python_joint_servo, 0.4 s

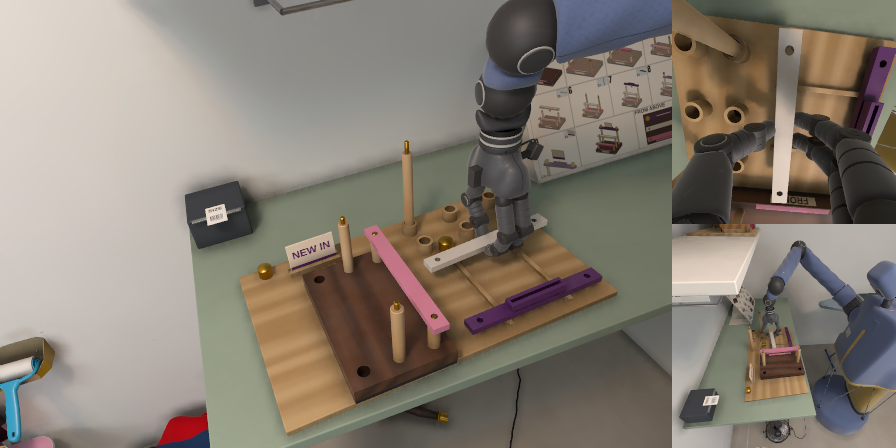R joints 128 30 -115 118 -71 27 -19, 654 -108 65, -1 0 -100, -97 -22 1, 19, tips 0 -21 176, 15 20 178, -15 20 178. Torso joints 422. Base. Camera 90 203 607, 78 -7 -62, -19 -97 -12
arm.servo_j([2.237, 0.532, -2.013, 2.052, -1.243, 0.469, -0.327])
arm.gripper.move(0.019)
arm.move_thumb(0.000, -0.021, 0.176)
arm.move_index(0.015, 0.020, 0.178)
arm.move_middle(-0.015, 0.020, 0.178)
torso.move(0.422)
base.move(0.000, 0.000, 0.000)

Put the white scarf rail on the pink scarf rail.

arm.servo_j([2.277, 0.507, -1.998, 2.034, -1.220, 0.553, -0.562])
arm.gripper.move(0.004)
arm.move_thumb(0.000, -0.008, 0.171)
arm.move_index(0.015, 0.009, 0.174)
arm.move_middle(-0.015, 0.009, 0.174)
torso.move(0.420)
